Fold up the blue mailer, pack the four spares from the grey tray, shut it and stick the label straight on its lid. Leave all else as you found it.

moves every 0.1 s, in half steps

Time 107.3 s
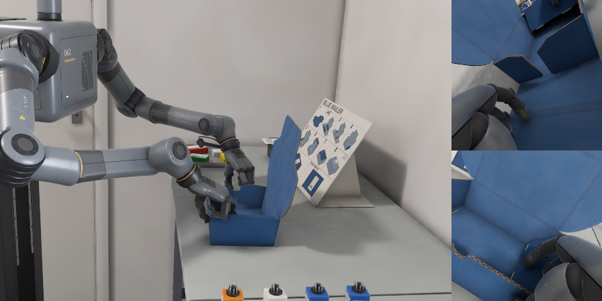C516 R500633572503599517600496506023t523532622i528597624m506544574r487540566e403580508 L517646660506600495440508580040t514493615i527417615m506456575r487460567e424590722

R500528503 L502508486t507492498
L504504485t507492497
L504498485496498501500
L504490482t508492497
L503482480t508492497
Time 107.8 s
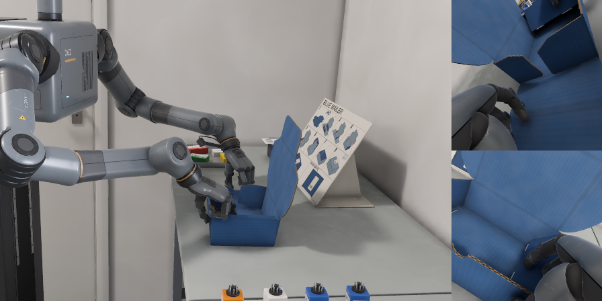C516 R501633572503599516600496506023t523531622i528597624m506544574r487540566e403580508 L517645660505600495440507580039t515492615i527417615m506456575r487460567e424589722

L503478480t508492496
Rt500497500 L503476478t509491496
Rt499495500 L503474473
Rt499495500 L502474469t509492496
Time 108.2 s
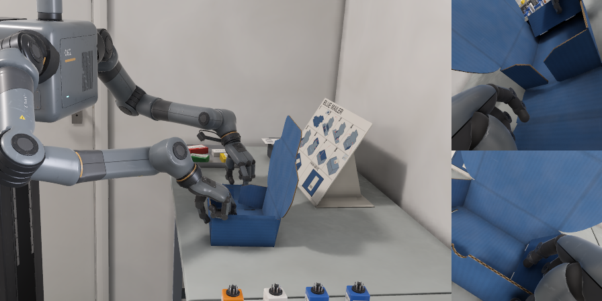C516 R501633572503599516600496506025t523529622i528597624m506544574r487540566e403580508 L518640659506600495440508580038t515491614i527417615m506456575r487460567e424588723

Rt500499500 L504476465
Rt500502500 L503476460t510492497
L503486463
L501502472
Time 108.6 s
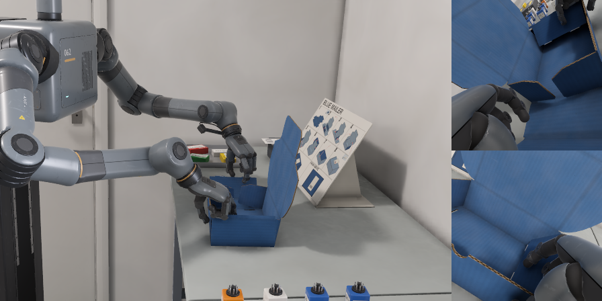C516 R501633572503599517600496505025t523529622i528597624m506544574r487540566e403580508 L518633655506600495440508580034t519487611i527417615m506456575r487460567e426588722

Rt500501500
Lt505496501
Lt504497502
L506504498500500500500t504498503
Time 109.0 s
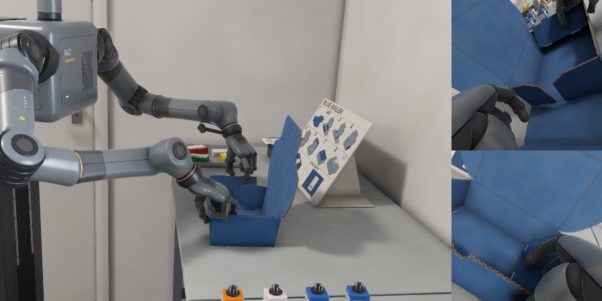C516 R501633572503599516600496506025t523529622i528597624m506544574r487540566e403580508 L518633654506600494440508580034t520487610i527417615m506456575r487460567e427588722

Lt503497503
Lt502498502
Lt501497502
L502506496t500497502
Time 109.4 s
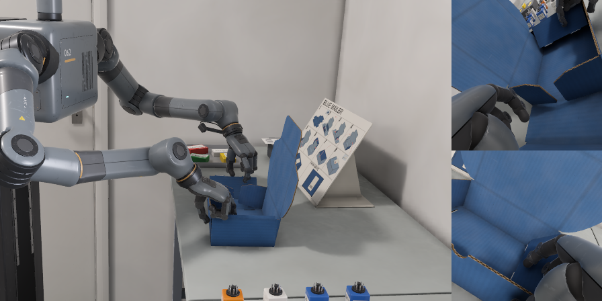C516 R501633572504599516600496506025t523529622i528597624m506544574r487540566e403580508 L518632654506600495441507580036t521489613i527417615m506456575r487460567e427588722

hold
L501506492t500497501
L499504478497498502500t500496500
R496528505 L498502464494496502500
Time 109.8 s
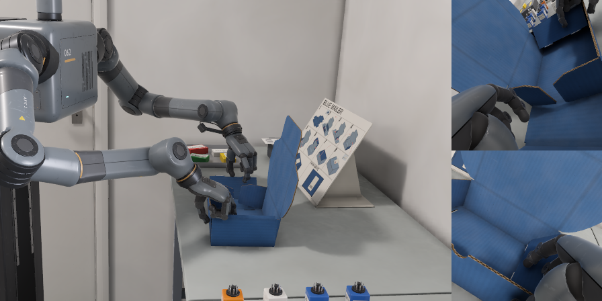C516 R501633572503599516600496506025t523529622i528597624m506544574r487540566e403580508 L518632653505600495440508580038t517491614i527417615m506456575r487460567e427588722

L500498456
L502498449t504494500
L505502446
L505508449t506495500
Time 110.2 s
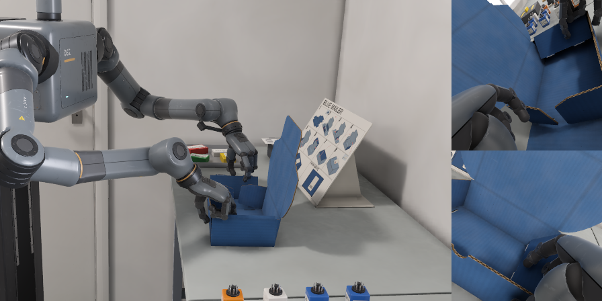C516 R501633572504599517600496506025t523529622i528597624m506544574r487540566e403580508 L518629644505600494439508579035t516488613i527417615m506456575r487460567e430590718

L506512454
L506510461t502499500
L505510476t501500500
Lt500501501
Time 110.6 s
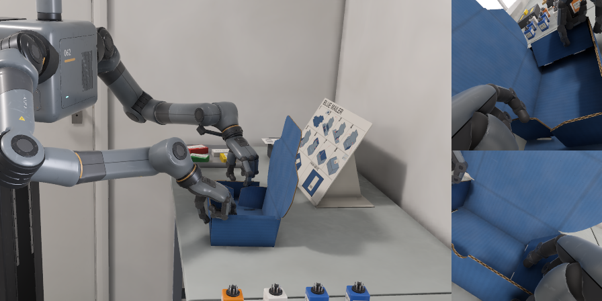C516 R501634572504599516600495506025t523529622i528597624m506544574r487540566e403580508 L518630636505600492440509579033t519487613i527419615m506456575r487460567e432592713

hold
Lt500501501
Lt500501500i500498501
hold
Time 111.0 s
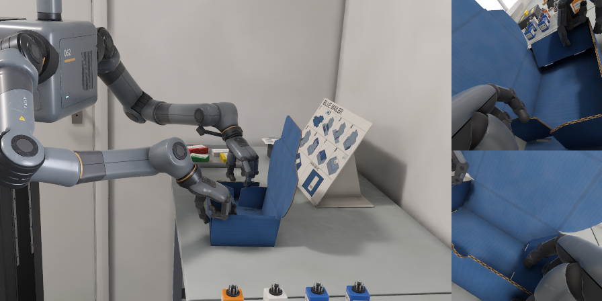C516 R501634572504599517600495506025t523529622i528597624m506544574r487540566e403580508 L518630636506600492439510579036t518489614i527418615m506456575r487460567e432592713

L502510506498506501500t499501500i500503495
L496516518492522499500i500505494
L490518530486538495500
L488516534482544493500i500505499
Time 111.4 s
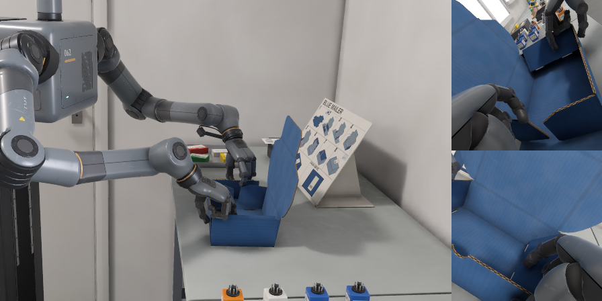C516 R501634572504599517600495506025t523529622i528597624m506544573r487540566e403580508 L516632639506599486453516587035t517490614i527422609m506456575r487460567e431589718

L489514533481546494500i500505500
L491514532481546494500i500505500e504492505
L492512526484540495500i500505500
L495508514490522497500i500505500
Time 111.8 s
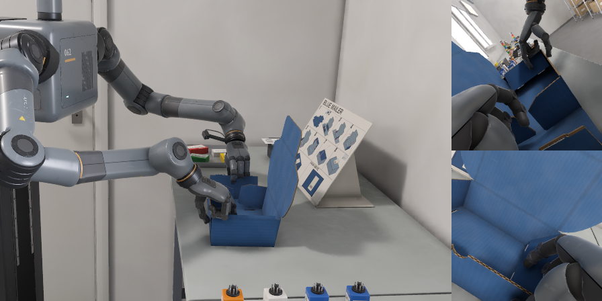C516 R501634572504599517600495506025t523529622i528597624m506544573r487540566e403580508 L513634645505596472481529594033t517491614i526428609m506456575r487460567e431587720

Li500505500
Li500505500
Li500505500
L504504499i500505500
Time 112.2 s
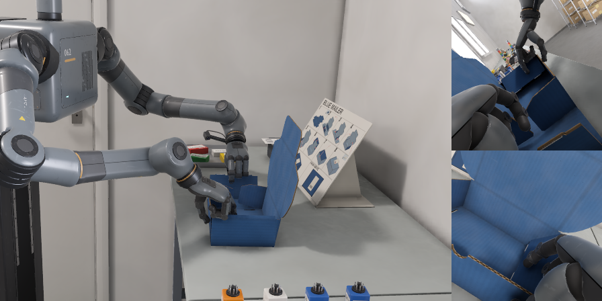C516 R501634572504599517600495506025t523529622i528597624m506544573r487540566e403580508 L513634645504595469487531594029t517491614i526435609m506456575r487460567e432587720

Li500505500
Li500505500
Li500505500
Li500505500
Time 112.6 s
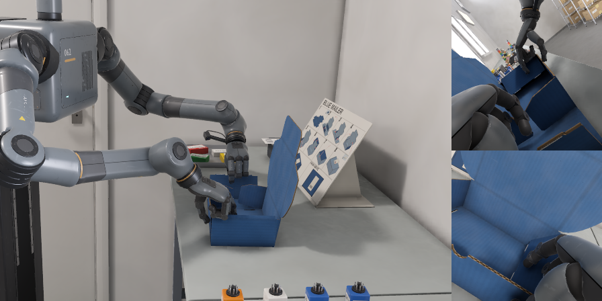C516 R501634572504599516600495506025t523529622i528597624m506544573r487540566e403580508 L513635645504595469487531594025t517490614i525441609m506456575r487460567e432587720

Li500505500
Li500505500
hold
Lt500492500i500504497m500500498r500500499
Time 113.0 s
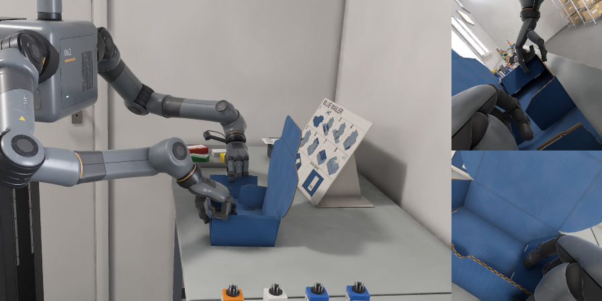C516 R501634572504599516600495506025t523529622i528597624m506544573r487540566e403580508 L513635645504595469487531594022t517490614i524447609m506456575r487460567e432587720

Lt501486498i500507494m500500497r500500497
Lt501482497i499509492m500500497
Li500506496m500500497r500500497
Lt501493497i500504499m500500497r500500497
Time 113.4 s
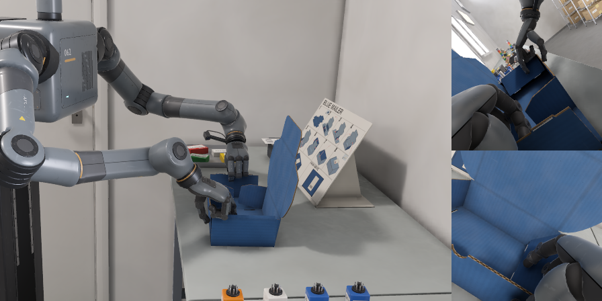C516 R501634572504599516600495506025t523529622i528597624m506544573r487540566e403580508 L513635646504595469487531594004t518476613i524456602m506456572r487459564e432587720

Lt501488490i499508498m500500497r500500497
Lt501485489m500500497r500500497
Lt501484490m500500497r500500497
Lt501486491m500500497
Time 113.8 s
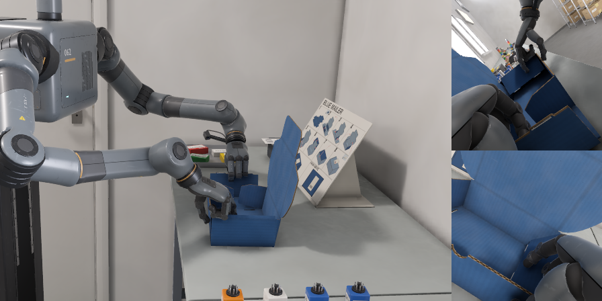C516 R501634572504599516600495505025t523529622i528597624m506544573r487540566e403580508 L513635646504595470487530594002t518474611i524458603m506454569r487459560e432587720

Li499507496m500500497r500499498
Lm500500497r500499498
R496528505 L505486486506502501500
L507458475520502503500
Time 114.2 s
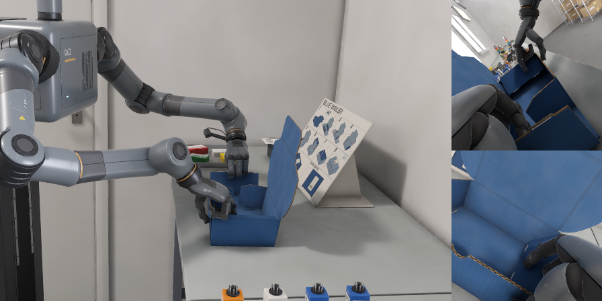C516 R501634572504599516600495505025t523529622i528597624m506544573r487540566e403580508 L513632645503597474487526596002t518474611i524458604m506453567r487458557e432586721

L509444461528500504500i499507494m500501498r500499499
L508446447525500504500
L508456437525500504500
L508468427528500504500
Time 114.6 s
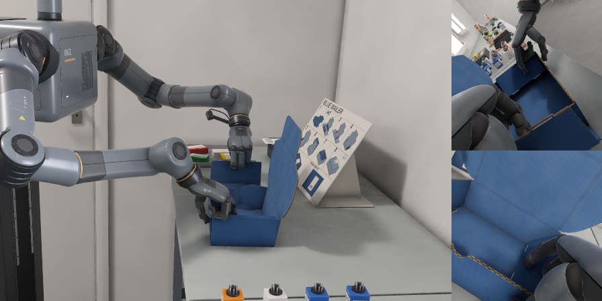C516 R501634572504599516600495505025t523529622i528597624m506544574r487540566e403580508 L513621635500600496487504599002t518473611i524458604m506453566r486458556e443580718

L510480423529500506500
L509494424526500505500
L507502442520500503500t501487492i499508493m500502499
L507508472
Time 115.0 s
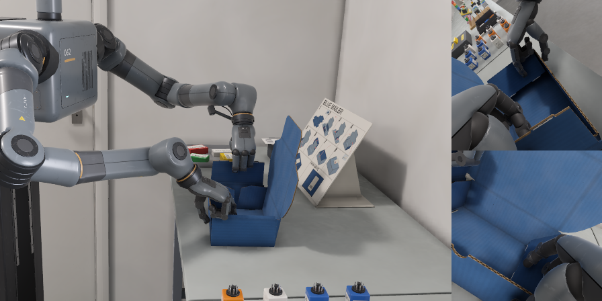C516 R501634572504599517600495506025t523529622i528597624m506544574r487540566e403580508 L514618623498599514487486598002t517473611i524458604m506453565r486457556e456578706

L505508494
hold
hold
hold
Lt501491496i499507496
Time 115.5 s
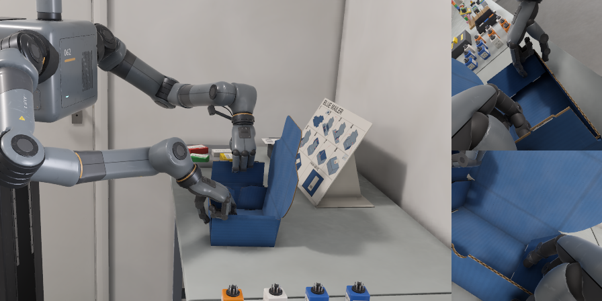C516 R501634572504599517600495506025t523529622i528597624m506544574r487540566e403580508 L514618622498599514487486598001t518473611i524458604m506454565r486457556e456577706

Lt501495502i500494511m500504510r500500501
Lt500509511i503466523m500497535r500501503
Lt499527513i504448520m500464556r500501505
Lt499534507i505448506m500439546r500501505
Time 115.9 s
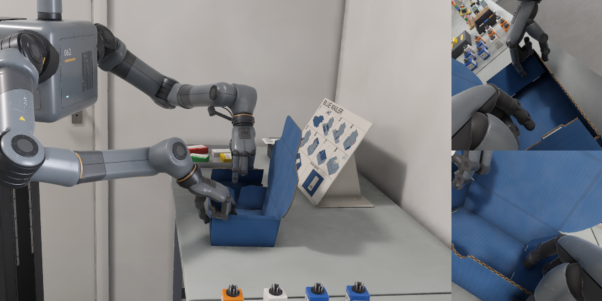C516 R501634572504599517600495506025t523529622i528597624m506544573r487540566e403580508 L514619622498599514487486598031t517485622i526426627m506449603r487458559e456578706

Lt500526500i503472498m500445521r500501506
Lt501515497i501487497r500501505
Li501495498m500490499r500501504
Lt500503499
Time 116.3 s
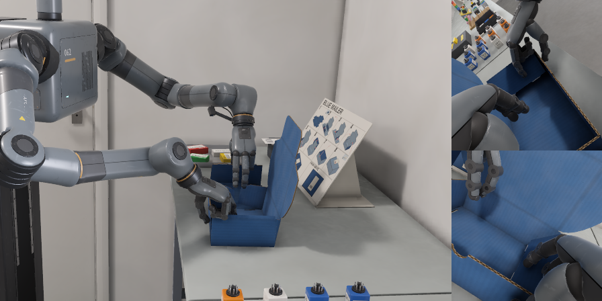C516 R501634572504599516600495505025t523529622i528597624m506544573r487540566e403580508 L514619622498599514487486598096t517513622i529396624m506395625r487460566e456578706

Lr500500501
hold
hold
Lt500499500
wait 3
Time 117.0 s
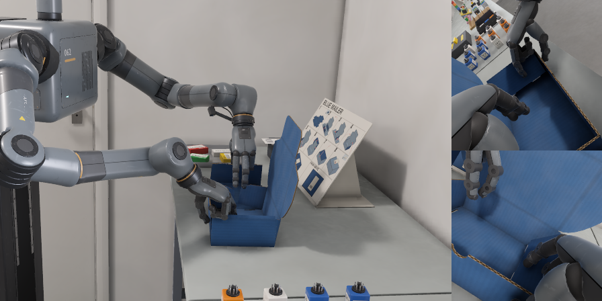C516 R501634572504599516600495506025t523529622i528597624m506544573r487540566e403580508 L514619623498599514487486598096t517513621i529398625m506393625r487460567e456578706

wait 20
Lt500499500
hold
Lt500499500
Lt500499500
hold
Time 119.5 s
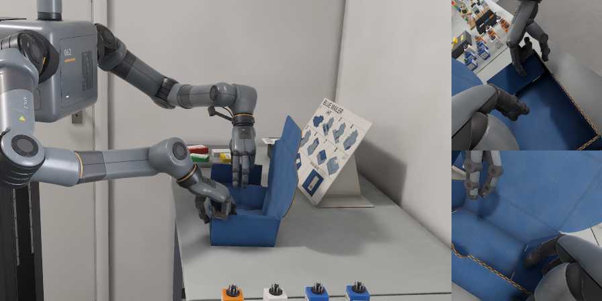C516 R501634572504599516600495506025t523529622i528597624m506544573r487540566e403580508 L514619623498599514487486598096t517512621i529398625m506393625r487460567e456578706

Lt500498500
Lt501496501
Lt501496501
hold
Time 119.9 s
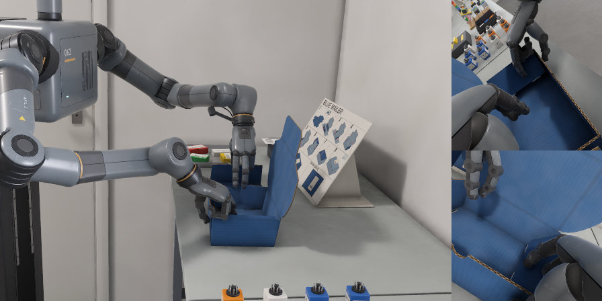C516 R501634572504599516600495506025t523529622i528597624m506544573r487540566e403580508 L514619623498599514487486598096t518509622i529398625m506393625r487460567e456578706

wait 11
Lt500499500
hold
hold
hold
hold
hold
hold
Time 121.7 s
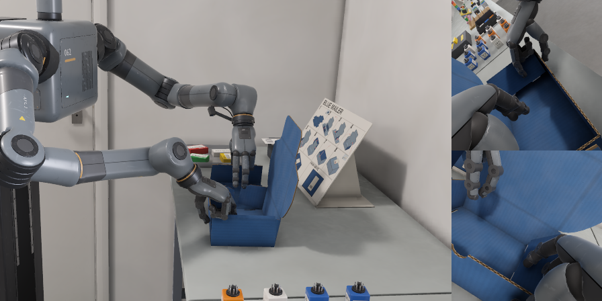C516 R501634572504599516600495506025t523529622i528597624m506544573r487540566e403580508 L514619623498599514487486598096t518508622i529398625m506393625r487460567e456578706

L504470505t499493502i500503500m500506500
L502438516496500501500i499509500m500511500
L499446546478500497500t499495501i499510499m500512500
L497476577458498494500t500499500m500512500
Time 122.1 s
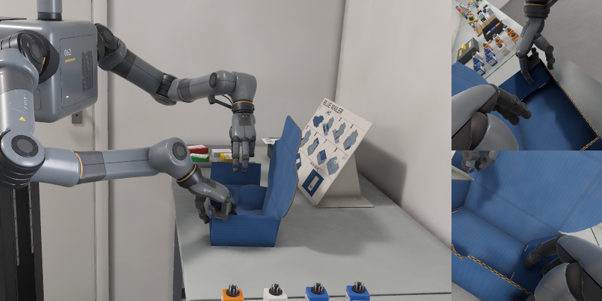C516 R501634572504599517600495506025t523529622i528597624m506544573r487540566e403580508 L514609627499600507487493599080t517501624i528408626m506404624r487460567e454576711

L494506594446498495500t500501500i499507499m500512500
L494526596444500494500i499511500m500512500
L494538594442498493500t500499500i500502500m500504500
L496548585444496492500t500488501i500503501m500502500r500500499
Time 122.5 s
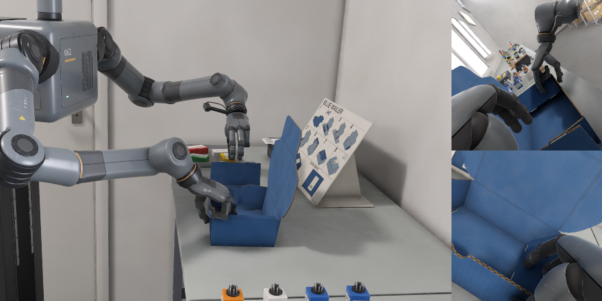C516 R501634572504599516600495506025t523529622i528597624m506544573r487540566e403580508 L512611644504596471486530595069t517502624i527417625m506417625r487460567e431582725

L498574564451498494500t500499500i500503500m500502500r500500499
L501594539461500494500t500496500m500505500r500500501
L503588515473500497500t500494499i500504500m500501500r500500501
L504568502484500499500t500491499i500499500m500498500
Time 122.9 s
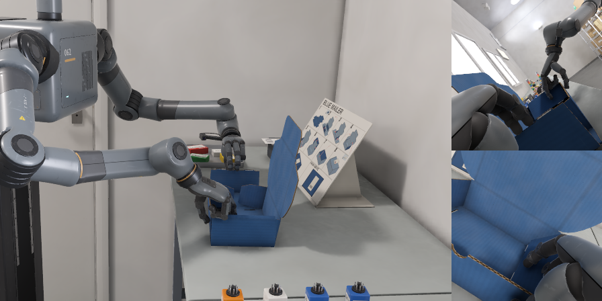C516 R501634572504599516600495506025t523529622i528597624m506544574r487540566e403580508 L511626655510579440487561578061t517496624i527419625m506420624r487460567e422593718

L503538498t500490500
Lt500494500i500506499m500506499r500500499
L503504500t500495500i499508499m500509499r500500497
Lt500498500i500502500m500503500r500500499
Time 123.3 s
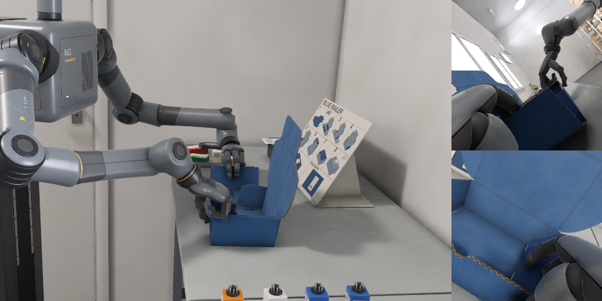C516 R501634572504599516600495506025t523529622i528597624m506544573r487540566e403580508 L511632654510576436488564576045t517485624i526424624m506423624r487460566e422595716

Lt501489499i500503500m500503500
Lt500501500i500497501m500498501r500500502
Lt500502500r500500501
hold
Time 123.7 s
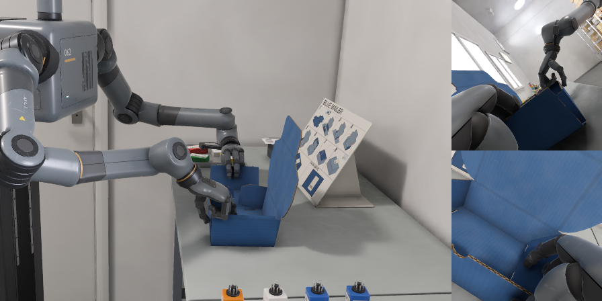C516 R501634572504599516600495506025t523529622i528597624m506544573r487540566e403580508 L511632654510577437488564576043t517483624i526423625m506423625r487460567e422594716

L506500491498500501500t500502500
L509496461496500501500
L511490434494500499500
L510490423
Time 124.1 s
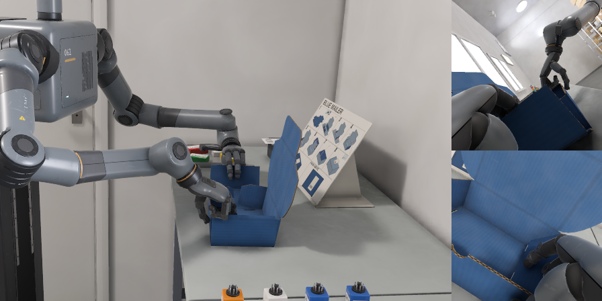C516 R501634572504599516600495506025t523529622i528597624m506544573r487540566e403580508 L512631647510575435488566574046t517484624i526422625m506422625r487460566e423596714

L510490423
L508494427
L508500427504500502500t501497500i500501499
L509502431516500505500t502487499i500504499m500503499
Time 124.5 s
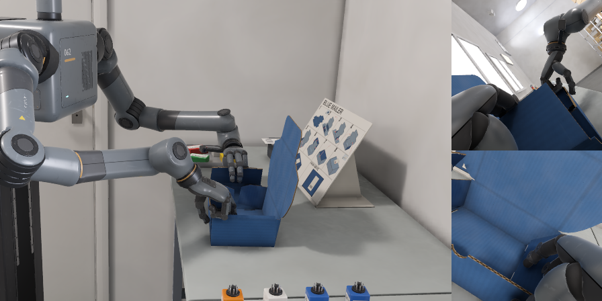C516 R501634572504599516600495506025t523529622i528597624m506544574r487540566e403580508 L513628632511576436488565575060t515496623i527418625m506422625r487460567e426598709

L509506441530500507500t503473498i499509499m500508498r500500497
L508514457543502508500t504460494i499516499m500513496
L506524468551502512500t505452490i498521498m500514496
R498530504 L507526472555500514500t505454491i498518498m500509498r500500497
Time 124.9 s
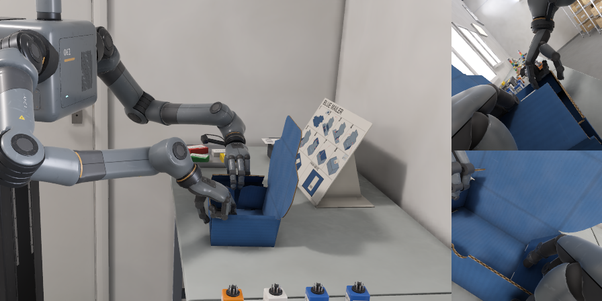C516 R501633572503599516600496506025t523529622i528597624m506544574r487540566e403580508 L513629624507593465485536592053t515496623i526422624m506432622r487460564e436592711

L508526477547500513500t506457492i499514498m500503499r500500497
L508520484523500508500t506462494i499509499m500499500r500500497
Lt506469497i500505500m500497502r500500497
R496530505 L506512498t505475498i500502500m500495502
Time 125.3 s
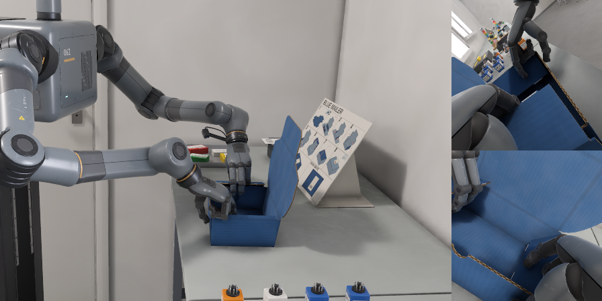C516 R501634572504599517600495506025t523529622i528597624m506544574r487540566e403580508 L513631622505599488485513598050t515494623i526424624m506432622r487460562e443588709

Lt504480499i500502500m500495501r500500497
Lt504482500i500502501m500497501
L506512498r500499497
Lt504477499i499506500m500502499
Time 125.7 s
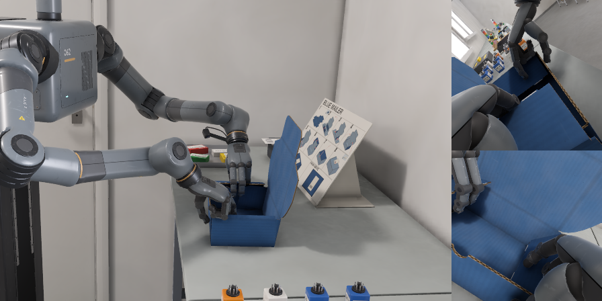C516 R501634572504599516600495506025t523529622i528597624m506544574r487540566e403580508 L513631622504599487485513598056t515495623i527419625m506427624r487459559e443588709

Lt505473497i499510499m500505498r500499498
Lt504474498
L506512498499498508500t502490500i500503500m500500501
L508512497500498510500t500501500i500498501m500496502r500500501
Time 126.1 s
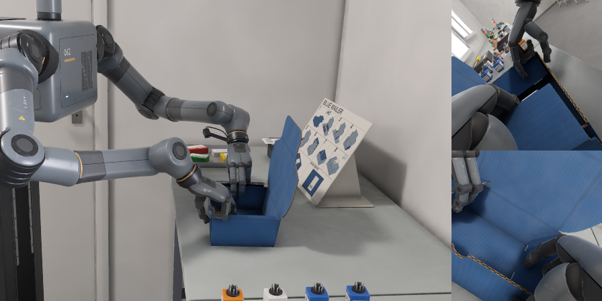C516 R501634572504599516600495506025t523529622i528597624m506544574r487540566e403580508 L513631622503599487485513598052t515494623i527421624m506430622r487458558e444588709

L509510496496498508500t500501500i500497501m500496501
L509506498488498504500t500501500i500497500m500496500
L507502500480498500500t501501500i500498500m500496500
L506498501474500499500t500503500i500496500m500494500r500500501
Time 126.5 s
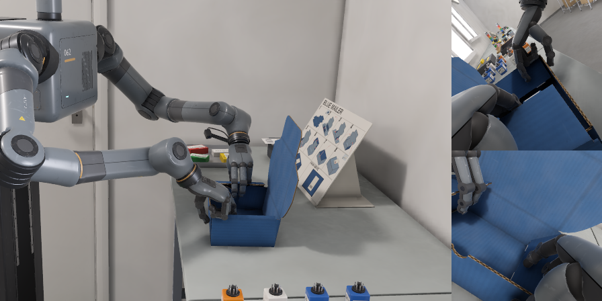C516 R501634572504599516600495506025t523529622i528597624m506544574r487540566e403580508 L514631621501598481484519597062t515499623i527416625m506425624r487458558e443589709

L506494501469500498500t501507500i501490500m500484501r500502503
L504492502463500497500t502512499i502484499m500479500r500502505
L504492505462500496500t502512498i501488499m500481500r500503506
Rt500501500 L503490508465500496500t502509498r500500505
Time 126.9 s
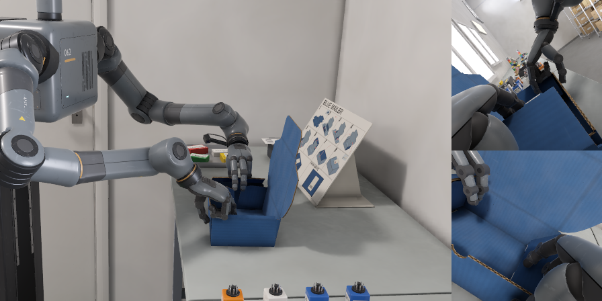C516 R501634572504599516600495506025t523529622i528597624m506544573r487540566e403580508 L514628621504590457485544589093t517511622i528400624m506403625r487461563e436593710

L503490508466500495500t501501500i500499500r500500505
Rt500502500 L505490506466500495500t500498501r500498505
L504490505469500495500t500496502r500499502
L504492505472500496500t500495502r500499499
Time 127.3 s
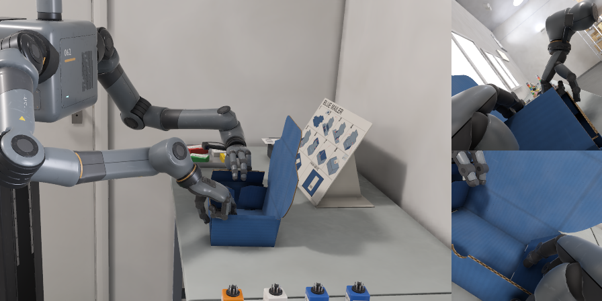C516 R501634572504599516600495506024t523530622i528597624m506544573r487540566e403580508 L514624622508576436487565575096t517515621i529399624m506399624r487460569e430597707

L502494506475500496500t500494502r500500498
R496528505 L502496506476500498500t499493502
L504498505480502500500
L504500505484502499500t500494501
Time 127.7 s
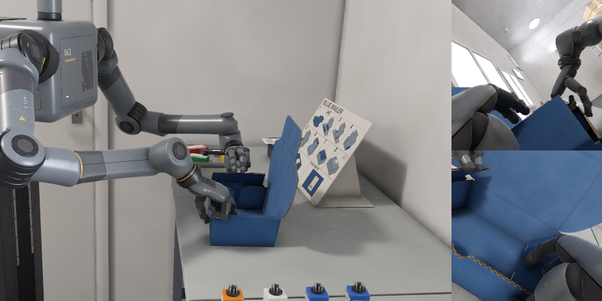C516 R501634572504599516600495506024t523530622i528597624m506544574r487540566e403580508 L513622623509563423489577563096t517511622i529399624m506399624r487460567e427600703

L504500502492500499500t500495501
hold
L504502499
hold
Lt500493502i500503500m500502500
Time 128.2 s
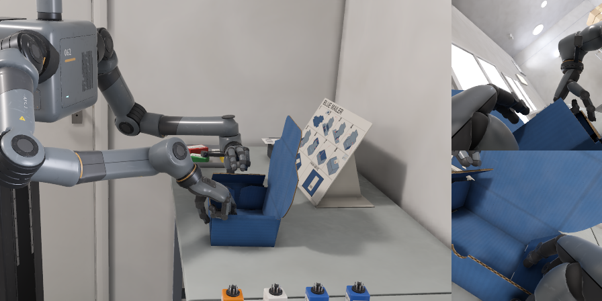C516 R501634572504599516600495506024t523530622i528597624m506544573r487540566e403580508 L513622624510561421489580560095t517510622i529399624m506399624r487460567e427601702

L504500509t500495501i499509500m500507500
L502494523502500499500i499513500m500512500
L501490534i499513500m500512500e492492526
L501490542504498499500i499513500m500512500
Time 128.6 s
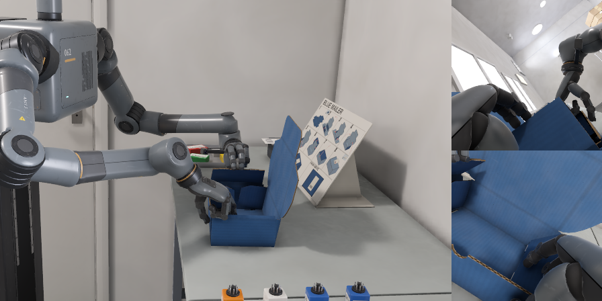C516 R501634572504599516600495506024t523530622i528597624m506544573r487540566e403580508 L513620627510561421490579560081t517507623i527411624m506409624r487460567e426600705

L500488547506498501500i499506500m500512500
L501490552506500501500i499505500m500505500
L500496554507500500500i500504500m500505500
L500504554510498500500t500487502i500505500m500504499r500500499
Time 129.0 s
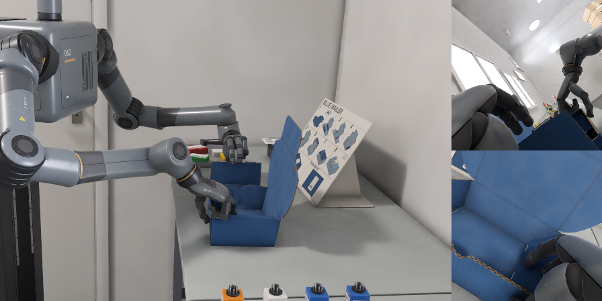C516 R501634572504599516600495506024t523530622i528597624m506544574r487540566e403580508 L512617638511564424490577563069t517506623i527420624m506420625r487460567e423597712

L500512554511500502500t500498500i500501500m500501500
L502516553512500503500t500495500i500500501m500501500
L502526543512500503500t500493499i500499500
L503536530511500502500t500490500r500500501
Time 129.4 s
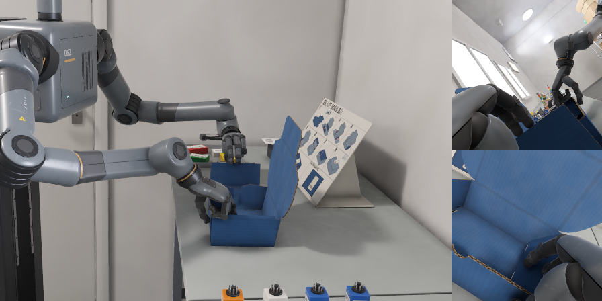C516 R501634572504599516600495506024t523530622i528597624m506544574r487540566e403580508 L511621651511572431489570571058t517497624i526423625m506423624r487460566e422595716

L503540515508500501500t500489500
L504538502t500495500i500503500m500503500
L505532496504500502500t501482498i499510499m500509498r500500497
L505526496t500498500i500500501m500499500r500500499e506498501
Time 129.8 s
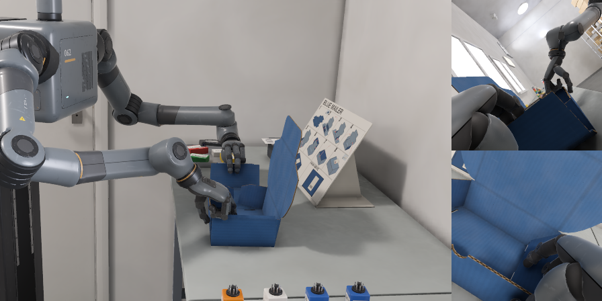C516 R501634572504599516600495506024t523530622i528597624m506544574r487540566e403580508 L511628652511575434488567574042t517485624i526426624m506427624r487460566e422595716

L504516499t500499500i500497500
Lr500500502
Li500498500r500500501
hold
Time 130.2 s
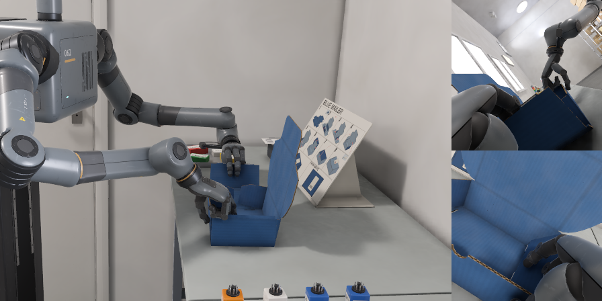C516 R501634572504599516600495506024t523530622i528597624m506544574r487540566e403580508 L511630652510575435488566574044t517483624i526423625m506423624r487460567e422595716

L504502499
L504478499
L503448500
L501440522
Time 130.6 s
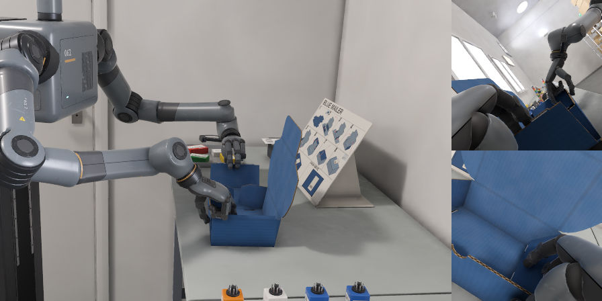C516 R501634572504599516600495506024t523530622i528597624m506544573r487540566e403580508 L511623653511575435488566574044t517483624i526423625m506423624r487460567e422594718

L501452549
L501494559
L500540554
L503560535
